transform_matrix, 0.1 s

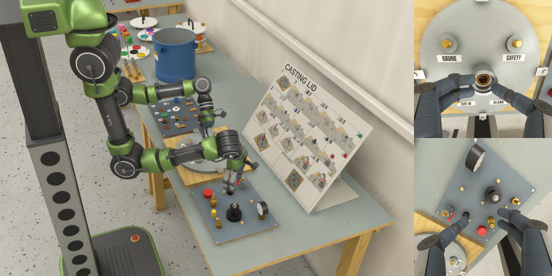R 481 -338 965, 0 0 -100, -76 -65 0, 50, tips 0 -34 145, 12 33 147, -12 33 147. L 506 2 910, -1 -5 -100, -10 -99 5, 24, tips 0 21 129, 12 -20 131, -12 -20 131. Base. Camera -10 -1317 1987, 29 74 -60, 93 -36 1
right matrix: 0.646 -0.763 -0.002 0.481 -0.763 -0.646 -0.001 -0.338 -0.001 0.002 -1.000 0.965; gripper: 0.050; thumb: 0.000 -0.034 0.145; index: 0.012 0.033 0.147; middle: -0.012 0.033 0.147
left matrix: 0.995 -0.099 -0.009 0.506 -0.099 -0.994 -0.049 0.002 -0.005 0.050 -0.999 0.910; gripper: 0.024; thumb: 0.000 0.021 0.129; index: 0.012 -0.020 0.131; middle: -0.012 -0.020 0.131
base: 0.000 0.000 0.000

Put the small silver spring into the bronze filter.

right matrix: 0.646 -0.763 -0.003 0.481 -0.763 -0.646 -0.001 -0.338 -0.001 0.002 -1.000 0.965; index: 0.012 0.033 0.146; middle: -0.012 0.033 0.146
left matrix: 0.995 -0.099 -0.004 0.507 -0.099 -0.995 -0.033 0.002 -0.001 0.033 -0.999 0.920; index: 0.012 -0.021 0.131; middle: -0.012 -0.021 0.131
